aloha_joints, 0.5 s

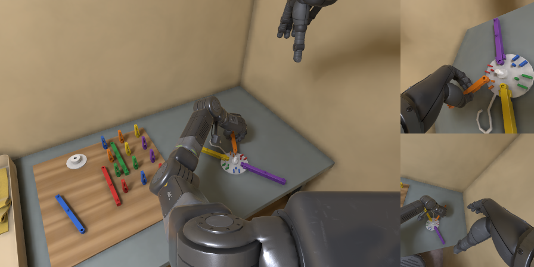R joints 126 9 -82 84 -92 98 -105, 435 45 505, -1 0 -100, 100 0 -1, 96, tips 15 -12 123, 21 106 124, 4 106 125, -13 107 122, -28 104 102. L joints 49 15 -37 56 71 -66 -80, 603 90 45, 30 -5 -95, -4 100 -7, 10, tips 15 -34 124, 24 -58 125, 6 -59 125, -10 -42 56, -22 -41 51. Torso joints 389. Base. Camera -97 260 741, 72 -4 -69, -2 -100 4
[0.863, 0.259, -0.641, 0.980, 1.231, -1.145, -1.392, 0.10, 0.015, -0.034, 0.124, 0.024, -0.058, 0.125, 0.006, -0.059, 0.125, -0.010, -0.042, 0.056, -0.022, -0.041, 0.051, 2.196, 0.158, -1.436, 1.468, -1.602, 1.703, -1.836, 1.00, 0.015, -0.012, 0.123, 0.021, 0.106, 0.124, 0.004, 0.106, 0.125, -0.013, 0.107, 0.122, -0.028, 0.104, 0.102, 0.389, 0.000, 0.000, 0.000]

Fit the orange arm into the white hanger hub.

[0.827, 0.270, -0.630, 0.994, 1.234, -1.110, -1.418, 0.00, 0.016, -0.043, 0.120, 0.023, -0.053, 0.123, 0.006, -0.054, 0.123, -0.011, -0.042, 0.056, -0.021, -0.041, 0.051, 2.196, 0.158, -1.436, 1.468, -1.602, 1.703, -1.836, 1.00, 0.015, -0.012, 0.123, 0.021, 0.106, 0.124, 0.004, 0.106, 0.125, -0.013, 0.107, 0.122, -0.028, 0.104, 0.102, 0.389, 0.000, 0.000, 0.000]
